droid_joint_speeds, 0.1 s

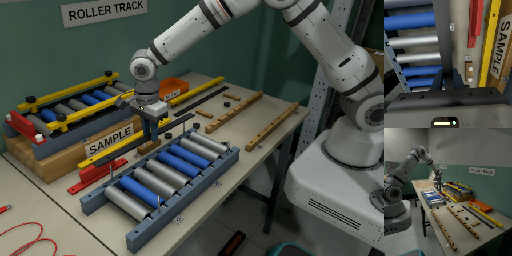R joints -38 40 89 -3 53 -53, 535 354 127, 1 -5 -100, 100 4 1, 23. Torso joints 539. Base. Camera -51 850 622, 55 -65 -52, -75 -66 2

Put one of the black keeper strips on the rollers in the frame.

[-0.02, 0.06, -0.04, -0.07, 0.03, 0.06, 0.87, 0.000, 0.000, 0.000, 0.00]
